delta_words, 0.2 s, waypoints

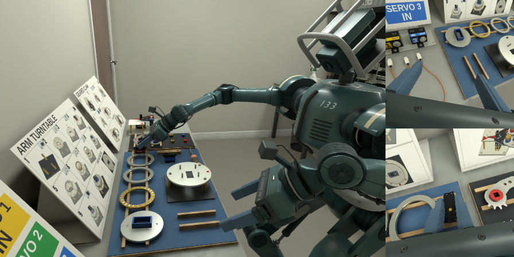R -204 441 939, -77 63 -10, -12 1 99, 19. L 91 325 405, -72 64 26, 35 1 94, 91. Base. Camera 495, 1 36 93, 100 -3 0

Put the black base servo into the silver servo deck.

R up 12 near 1 ccw 1 close 19 L right 0 B500500500
